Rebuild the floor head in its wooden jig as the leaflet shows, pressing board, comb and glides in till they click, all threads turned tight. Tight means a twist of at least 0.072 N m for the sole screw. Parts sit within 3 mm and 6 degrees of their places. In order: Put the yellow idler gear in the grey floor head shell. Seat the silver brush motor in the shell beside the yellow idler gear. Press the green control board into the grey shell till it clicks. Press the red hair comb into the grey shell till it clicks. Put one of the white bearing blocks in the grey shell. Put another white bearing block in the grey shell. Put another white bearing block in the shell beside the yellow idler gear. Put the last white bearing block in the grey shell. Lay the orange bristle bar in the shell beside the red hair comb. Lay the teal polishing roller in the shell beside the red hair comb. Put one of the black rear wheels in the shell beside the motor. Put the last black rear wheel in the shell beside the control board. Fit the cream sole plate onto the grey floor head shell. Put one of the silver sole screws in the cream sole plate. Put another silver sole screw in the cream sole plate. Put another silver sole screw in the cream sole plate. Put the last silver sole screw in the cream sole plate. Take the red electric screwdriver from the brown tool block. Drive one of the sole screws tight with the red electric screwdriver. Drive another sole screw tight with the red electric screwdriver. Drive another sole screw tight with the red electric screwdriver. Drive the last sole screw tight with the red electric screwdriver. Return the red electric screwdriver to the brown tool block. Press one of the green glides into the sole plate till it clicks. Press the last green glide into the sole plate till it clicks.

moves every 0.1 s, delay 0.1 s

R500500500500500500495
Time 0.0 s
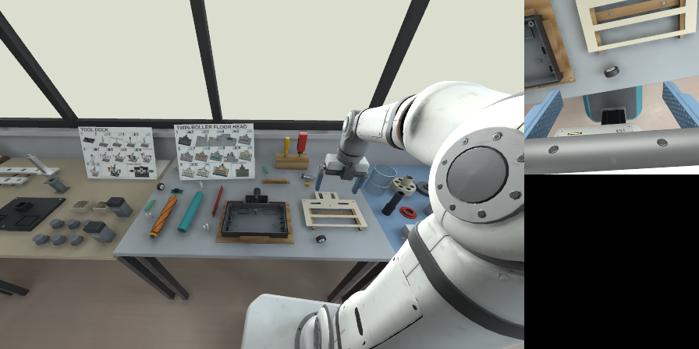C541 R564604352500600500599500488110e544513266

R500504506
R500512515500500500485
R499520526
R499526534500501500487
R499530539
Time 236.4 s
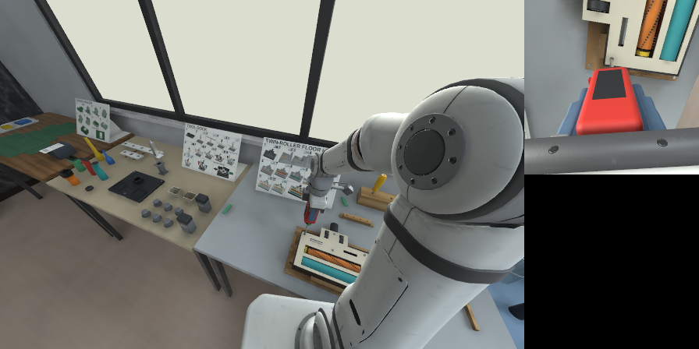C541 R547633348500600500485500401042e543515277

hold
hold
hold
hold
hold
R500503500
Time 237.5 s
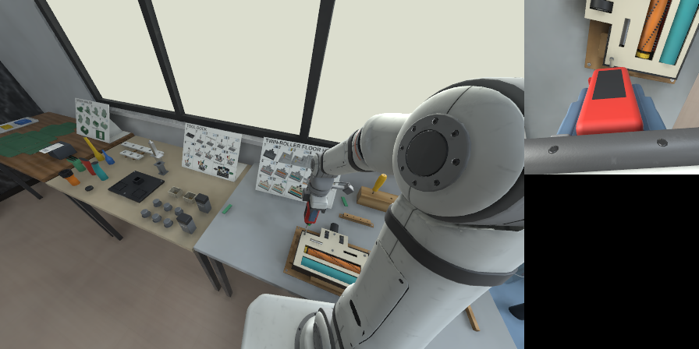C541 R547633348500600500491500400042e543515276

R508487503
R517481507500501500500
R530482512500502500500
R542486516500504500500
R549490519500504500500
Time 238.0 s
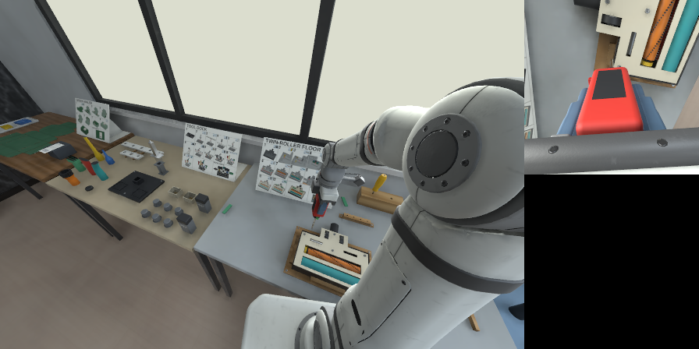C541 R557625352499600500489500401042e544514274

R550492520500504499500
R550493520500504499500
R550493520500504499500
R551493520500504500500
R551492520500504500500
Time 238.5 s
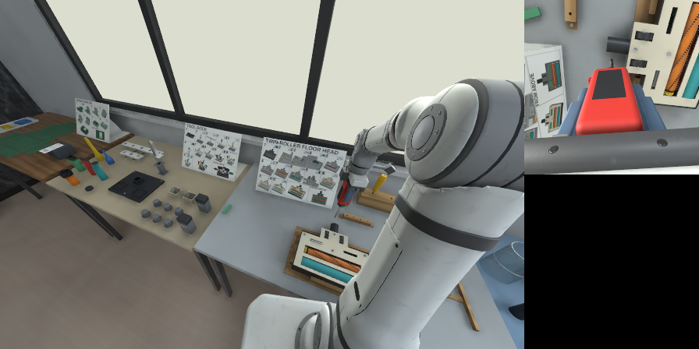C541 R583622362499600500482500402042e552517285

R550492520500504499500
R550492520500504499500
R550492520500504499500
R550493520500504500500
R550493520500504500500
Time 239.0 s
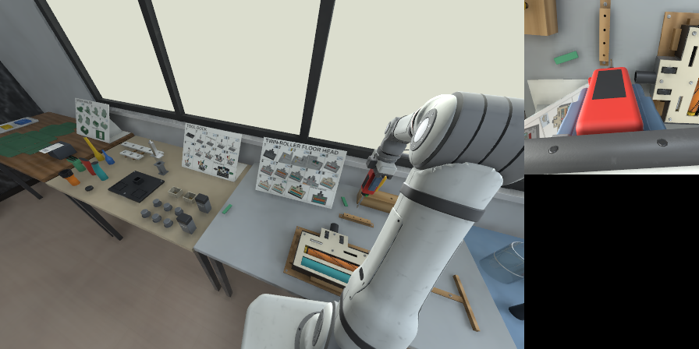C541 R610618372499600499474499403042e564524297

R550492520500504499500
R550492520501504499500
R550492519501504499500
R550492519500504500500
R550493520500504500500
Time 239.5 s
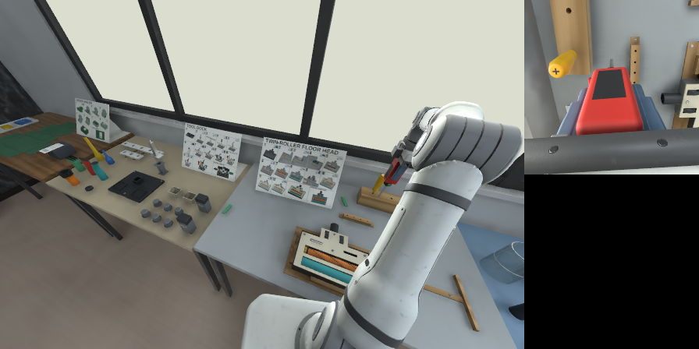C541 R637614382499600499467499406042e580536309

R550495521500504499500
R548499519500504499500
R538511515501503499500
R526522510501502500500
R513522505
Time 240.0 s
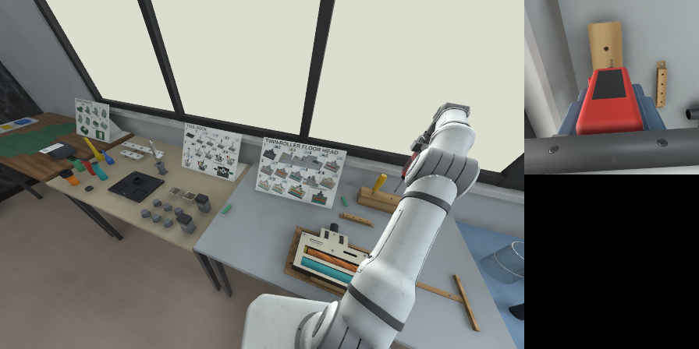C541 R661617391499600499461499408042e598560322

R504517502
R500509500
hold
hold
hold
hold
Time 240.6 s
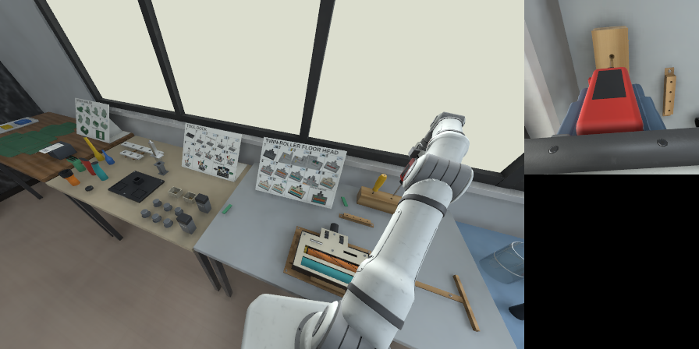C541 R663623392499600499461499408042e601565324

hold
hold
R499498500
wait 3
R500505498500500499500
R500512497
R500514497501500499500
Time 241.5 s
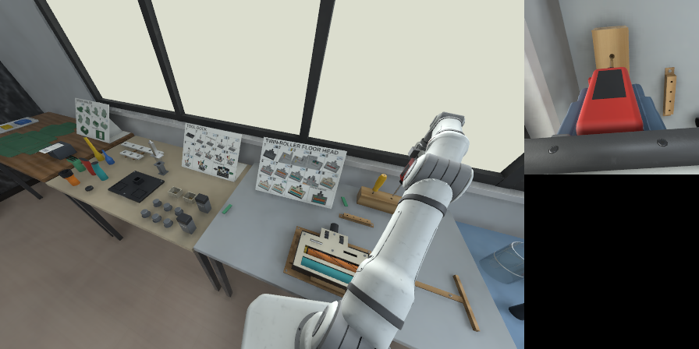C541 R663624392499600500461499408042e600564324

R500513499
R500517499
R500523500
R500531500
R500541501
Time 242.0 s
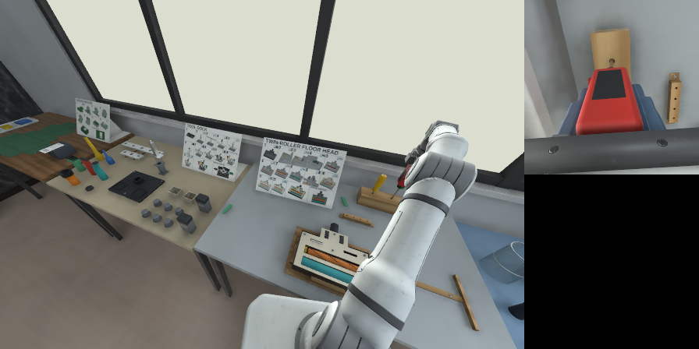C541 R664630392501600502461502408041e601563324

R502536502
R499510498
R499501498
hold
hold
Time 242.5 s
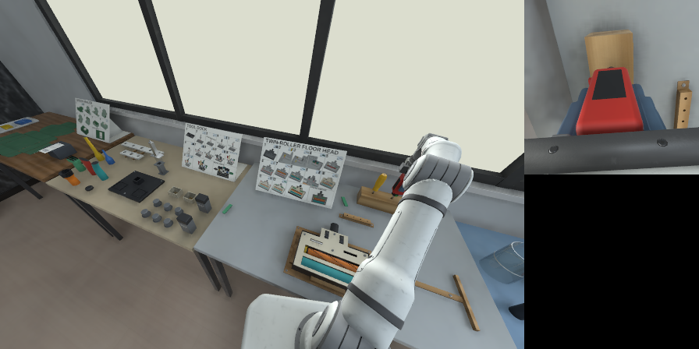C541 R663643392500600501461501408042e601565324

hold
R500499499500500500516
hold
hold
hold
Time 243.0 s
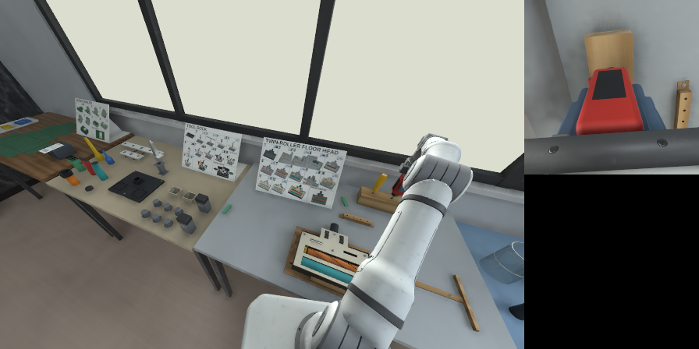C541 R663643392500600501461501408044e601566324

hold
hold
R499498500
R499486500
R500472500
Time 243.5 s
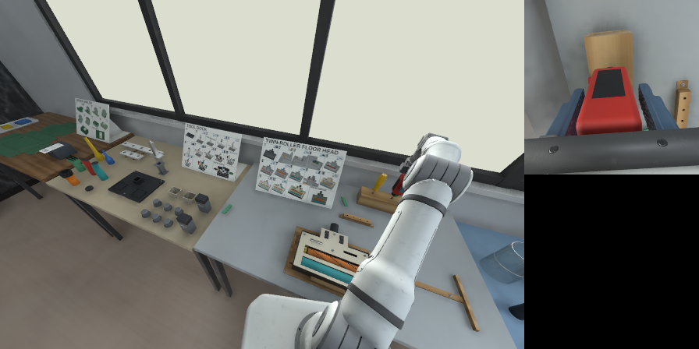C541 R663642392500600500461500408058e601566324

R500457500
R498450500
R487455499500498500500
R474467499500495500497
R459487499499492500500
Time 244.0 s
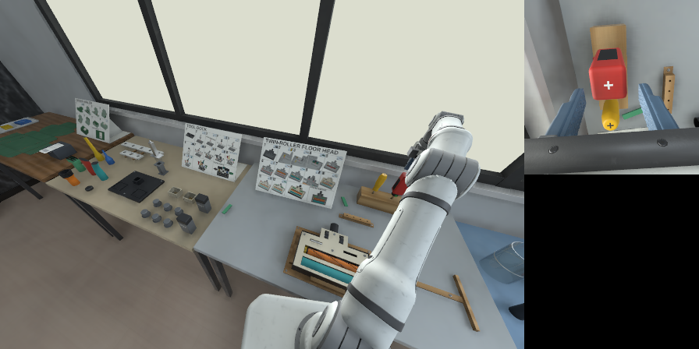C541 R659620392500600501463501407058e598560322

R450506499499490501497
R445515499500489501500
R445515499500489500500
R445514499500489500500
R446514499500489500496
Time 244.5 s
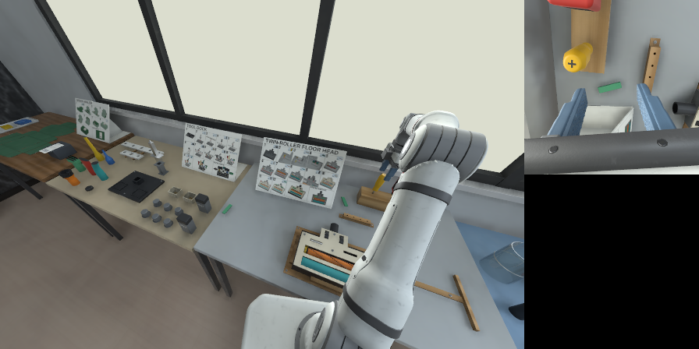C541 R632624392500600500481500402054e583543317

R446514499500489501500
R446514499500489501500
R446515499500489500500
R446515499500489500497
R446514499500489500500
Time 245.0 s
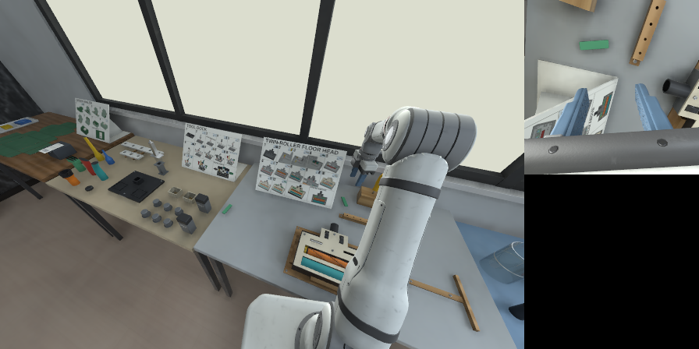C541 R603632391501600500501500400047e569535314

R446514499500489501500
R445515499500489501500
R446514499500489500497
R446514499500489500500
R446515499500489501500
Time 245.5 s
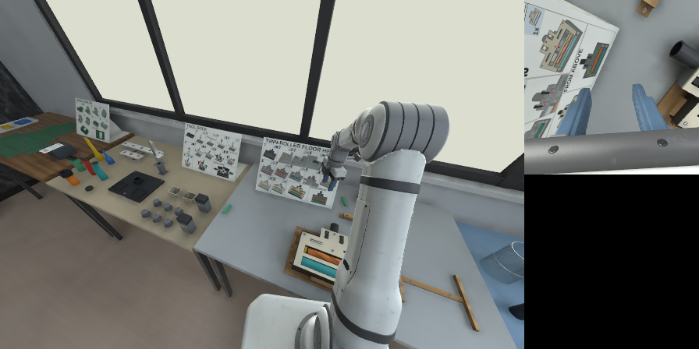C541 R574640391501600500522500402044e556531314

R446515499500489501500
R446514499500489500497
R445514499500489500500
R446515500500489501500
R446515499500489501500
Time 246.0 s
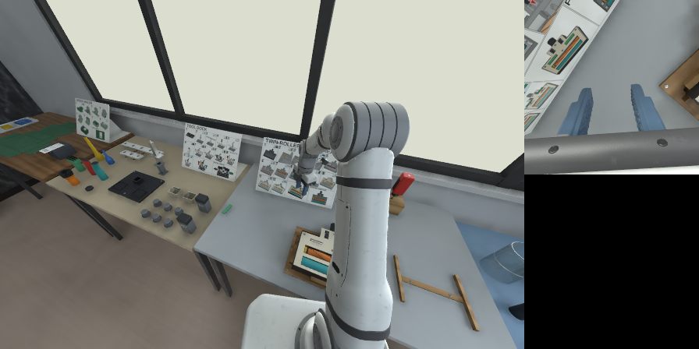C541 R545648391501600500541500409041e544532316

R446514499500489501497
R446514499500489500500
R446515499500489500500
R446515499500489501500
R446514500500489501497
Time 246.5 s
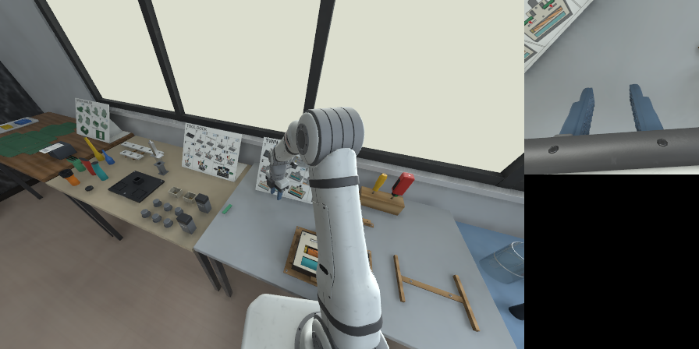C541 R516656391501600500559500419038e530536321

R446514500500489500500
R445515499500489500500
R446515499500489501500
R446514499500489501496
R446514499500490501500
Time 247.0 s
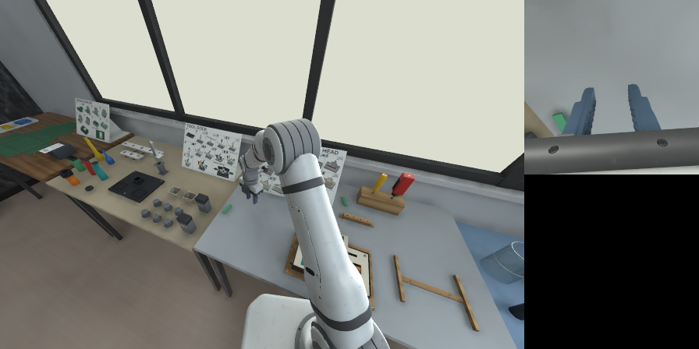C541 R487664391500600500574500433031e515544325

R447514499500490501500
R452513500500490500500
R459511500500491500500
R468508500501493501500
R477506499500496501500
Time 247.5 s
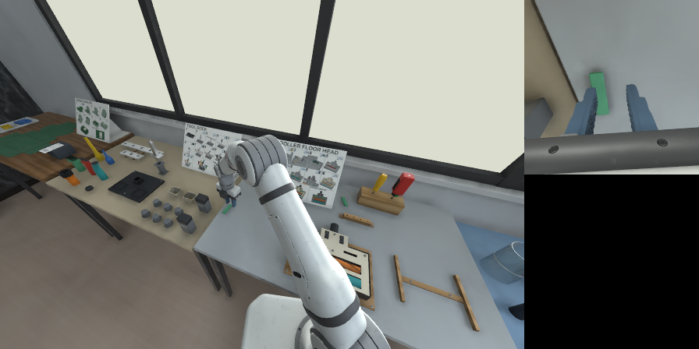C541 R461671391501600500585499447031e500554327

R488503499500498501500
R495501500
hold
hold
hold
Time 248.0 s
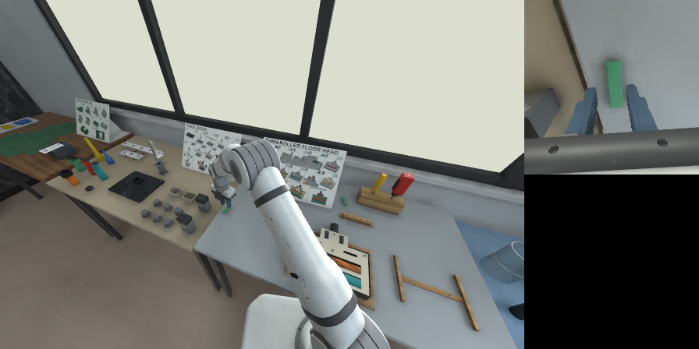C541 R456672391500600500586500450031e496557327

hold
hold
R501500500
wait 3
R501508498
R501515497
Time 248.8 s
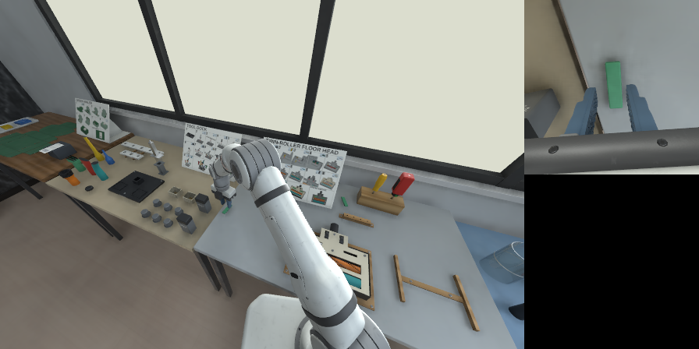C541 R457672391500600500586500450031e497557327

R501516497
R500512498
R500507499
R500502500
hold
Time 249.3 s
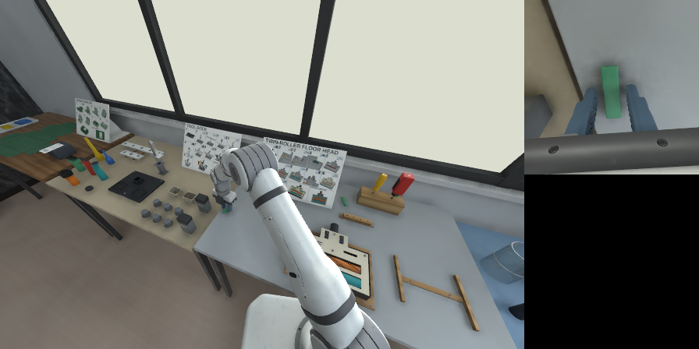C541 R457679390500600500586500450031e495560329

R500499500500501500469
hold
hold
hold
hold
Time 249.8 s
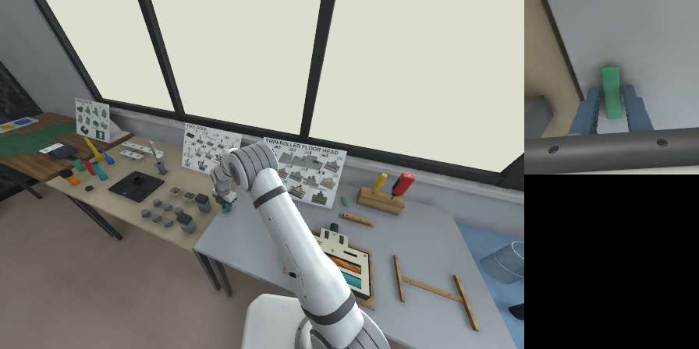C541 R457679390500600500586500449022e495560329

hold
hold
hold
R508490496500503500500
R517481491500506500500
R530480485499512500500
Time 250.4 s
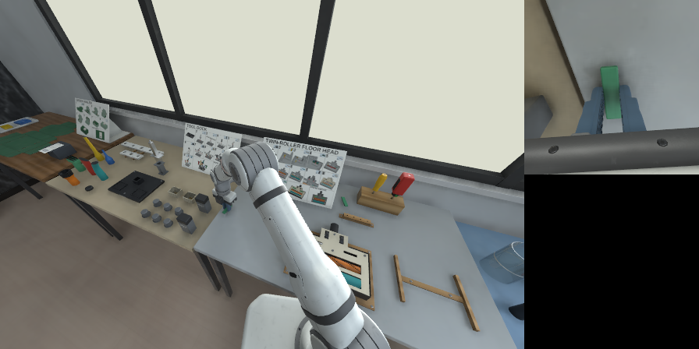C541 R458678389500600500585500448017e497559328

R540486480498516501500
R546490478498518501500
R547490477498519500500
R547491477497519500500
R547491478497519500500
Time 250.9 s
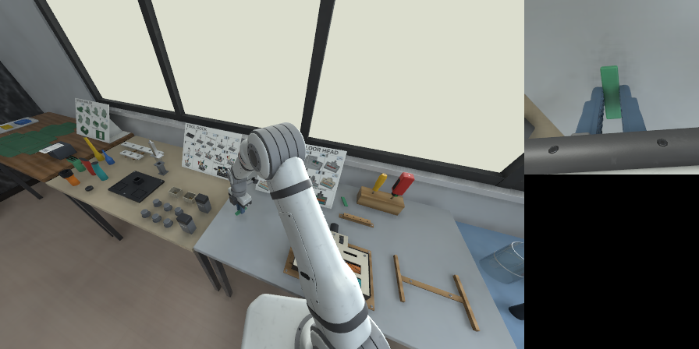C541 R479670379498600498567500426017e509544322

R547491478498518500500
R546491477498518500500
R546491477497519500500
R546491478497519499500
R546492477497518499500
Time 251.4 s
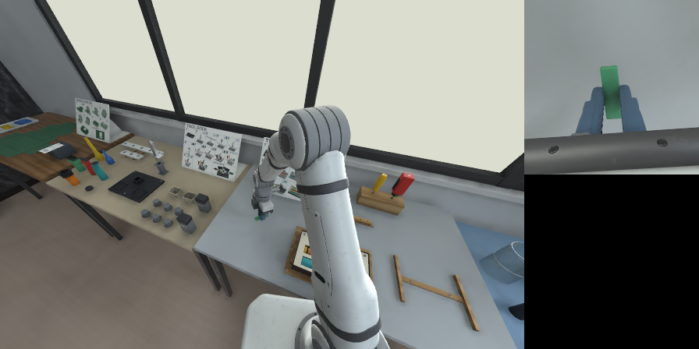C541 R504665367495600495537497407017e523533315

R546492477497518499500
R547491478497519499500
R547491478497519499500
R546491477498518499500
R546491477497518499500
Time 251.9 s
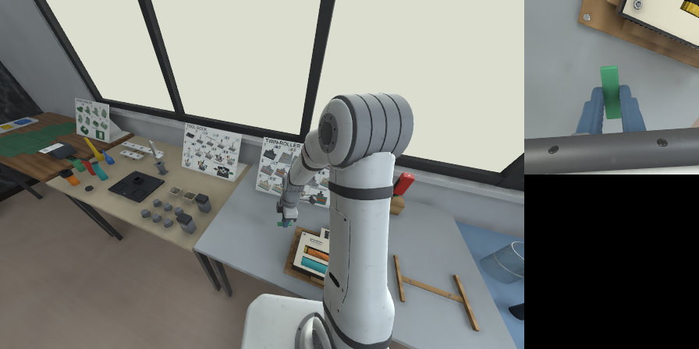C541 R528661354494599492503492400017e537525306

R546492478497519499500
R546494479497518498500
R541501481497516498500
R533510484497513499500
R520516491498508499500
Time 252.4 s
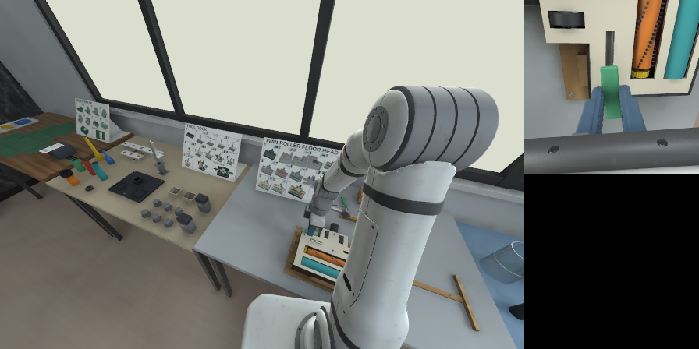C541 R552658343492599489471487405017e548521298

R509516496
R503510499
R501504500
hold
hold
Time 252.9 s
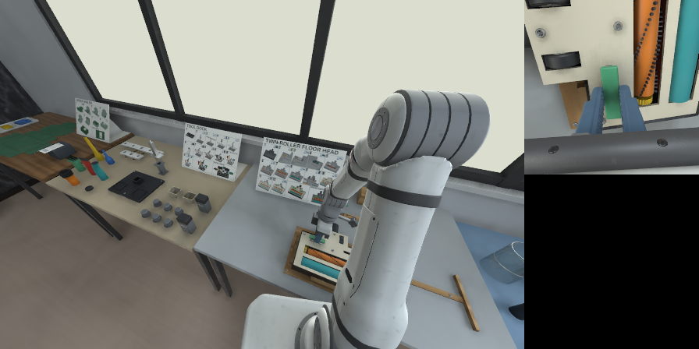C541 R558664340492599488464486408017e552524302

hold
R500500500
R500503499500501500500
R500508499500502500500
R500509499
R500507500
R500504500
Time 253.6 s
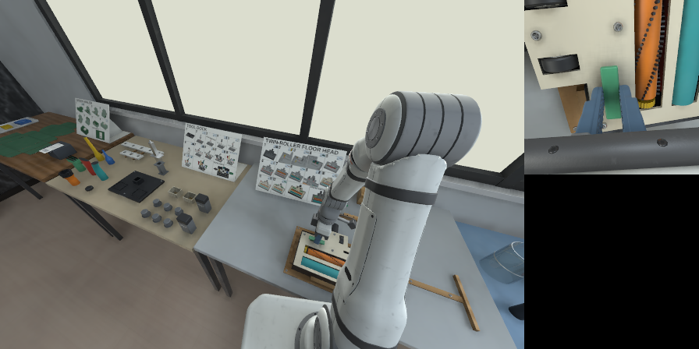C541 R558666340492599488462486408017e553525305

R500502500
R501502500
R503502501
R503502501500500500500
R502503501502500499500
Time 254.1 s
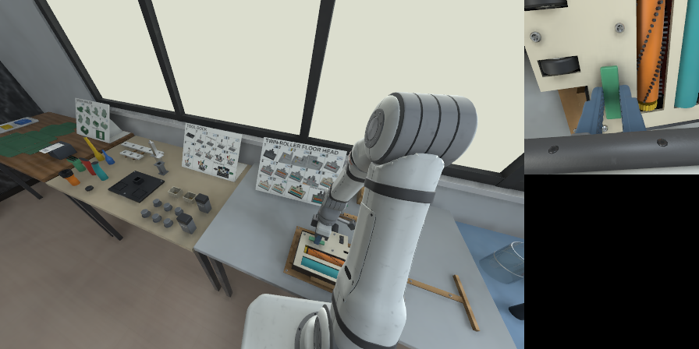C541 R558667340492599489462486408017e553526306

R501503500504500497500
R501504500505500496500
R501503500505500496500
R500503500505500496500
R500503500504500497500
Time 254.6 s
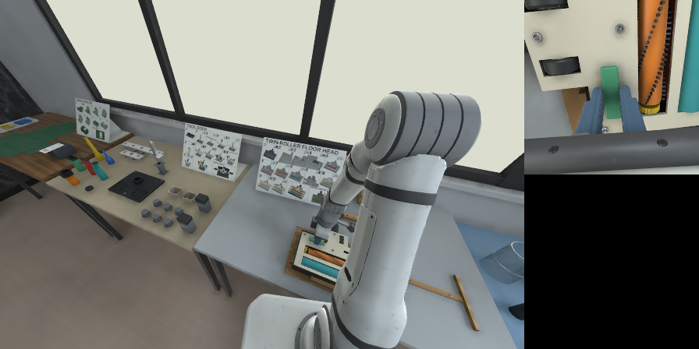C541 R558668340496600495462494408017e552524304

R499503500502500498500
R499502500501500499500
hold
hold
R500505500
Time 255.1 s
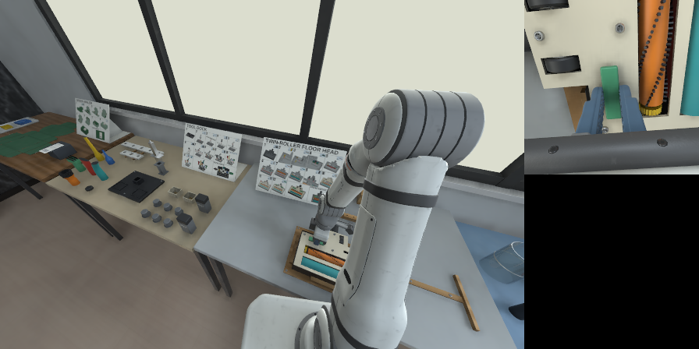C541 R558668340500600500462500408017e550524303

R500508500
R500510500
R500511500
hold
hold
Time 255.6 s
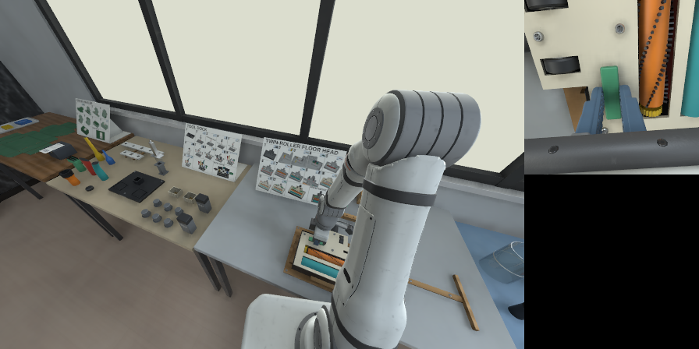C541 R558668340500600500462500408017e551524304

R500506500
R500502500
R500500500
R500498500
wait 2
R500497500500500500510
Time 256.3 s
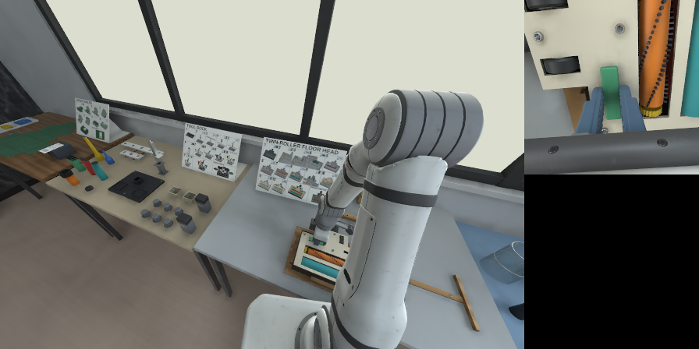C541 R558668340500600500462500408017e550524302

R500497500500500500507
hold
hold
R500499500
R505490502500502500500
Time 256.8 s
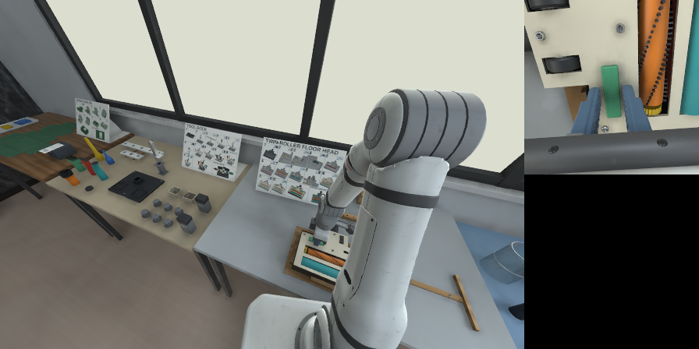C541 R558667340500600500462500408024e550523302

R512481506500505500500
R525482513500511500500
R536490519500516500503
R542498523500518500500
R543501523500518500500
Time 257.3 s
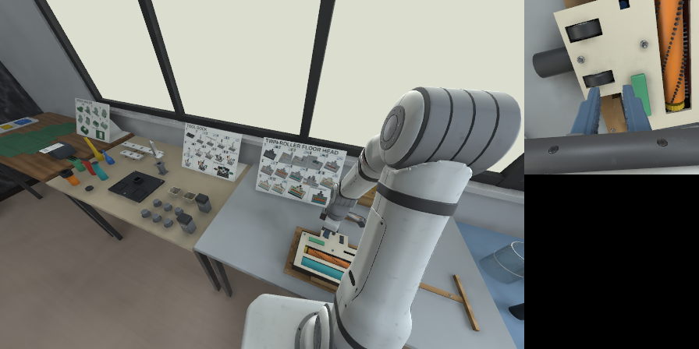C541 R570661346500600500446500416024e554522298

R543501522500518500500
R543502523500518500500
R541502524500518499500
R539502525500518499500
R535502527500518499500
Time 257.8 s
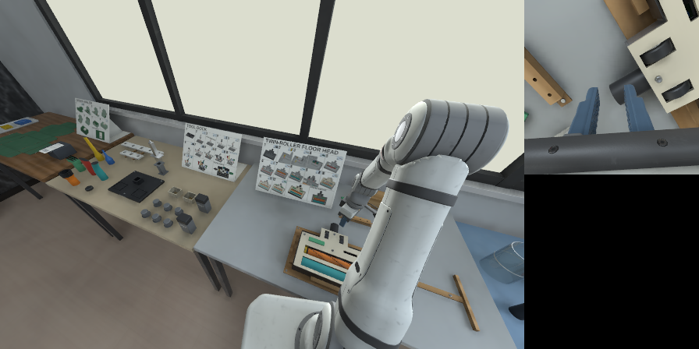C541 R593662358500600500421500439027e565528306

R532502530500518500500
R527502533500518500500
R523502535500518499503
R518501538501518499500
R514501541501518500500
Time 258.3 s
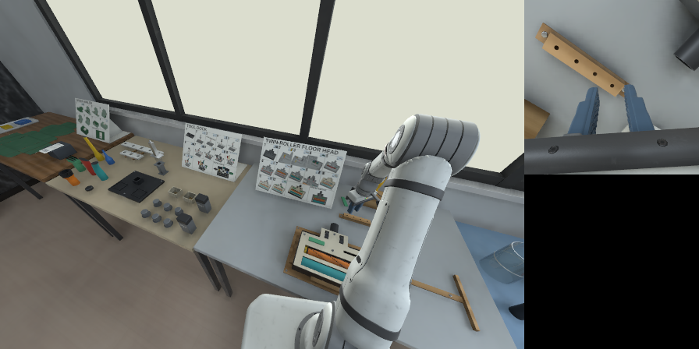C541 R608663375500600499405500469030e574538316

R511502544500518500500
R508505545500518500500
R505512539501516500500
R504518531501512500500
R502519519500507499500
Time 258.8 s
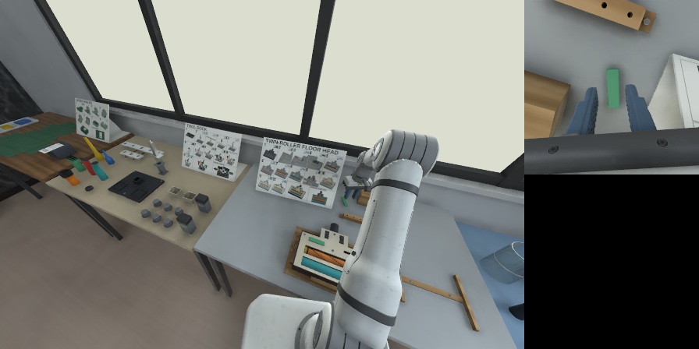C541 R613666397499600500400499500030e578552329

R501517508500503499500
R500510502
R501503500501500500500
hold
hold
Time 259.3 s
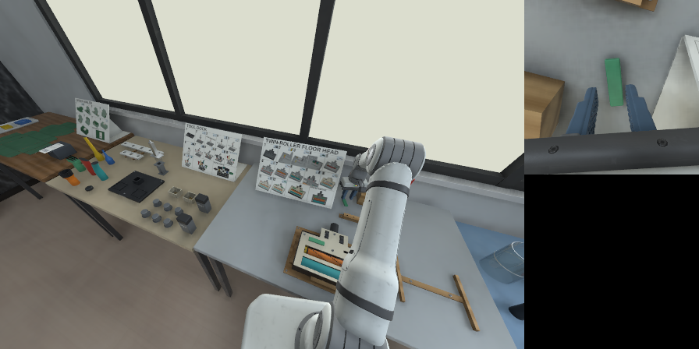C541 R614672401500600500400500505030e579559334

hold
R498508499500499500500
R497516499
R498517500500499500500
R499511500
R499506499
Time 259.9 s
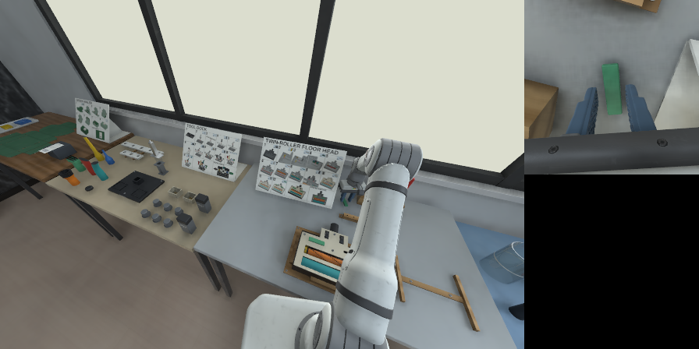C541 R613677400500600500400500503030e579561335

hold
R500500500
R500499500500500500470
hold
hold
hold
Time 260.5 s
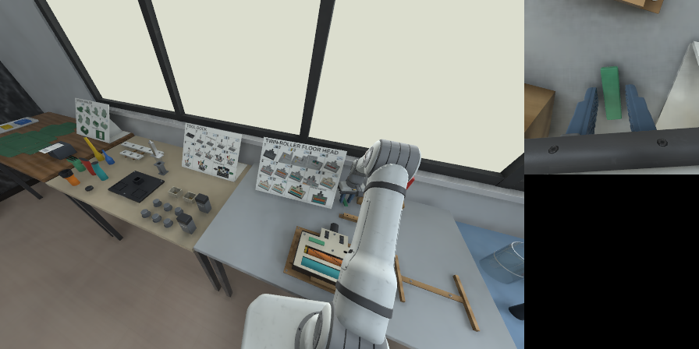C541 R613679400500600500400500503026e580562335

hold
hold
hold
hold
R500487500
R500473497500499500500
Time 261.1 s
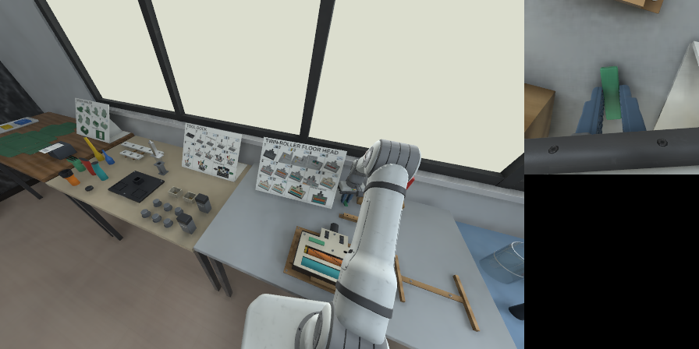C541 R613679400500600500400500503017e579562335

R501464486499494500500
R501465475498488501500
R501476467498485501500
R500489461498483501500
R498496460498482501500
